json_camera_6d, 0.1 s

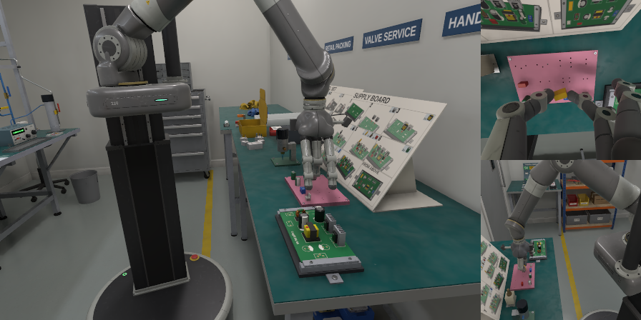R 208 30 794, 4 95 29, -4 30 -95, 23, tips 0 -25 176, 30 100 174, 0 21 178, -30 100 174. Base. Camera 1159, -4 -95 -31
{"arm": {"position": [0.208, 0.030, 0.794], "rotation": [0.998, -0.031, -0.047, -0.036, 0.297, -0.954], "gripper": 0.023, "thumb": [0.000, -0.025, 0.176], "index": [0.030, 0.100, 0.174], "middle": [0.000, 0.021, 0.178], "ring": [-0.030, 0.100, 0.174]}, "base": [0.000, 0.000, 0.000]}

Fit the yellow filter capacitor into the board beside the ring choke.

{"arm": {"position": [0.198, 0.035, 0.755], "rotation": [0.960, -0.126, 0.248, 0.274, 0.272, -0.923], "gripper": 0.008, "thumb": [0.000, -0.012, 0.172], "index": [0.030, 0.097, 0.175], "middle": [0.000, 0.002, 0.170], "ring": [-0.030, 0.096, 0.175]}, "base": [0.000, 0.000, 0.000]}
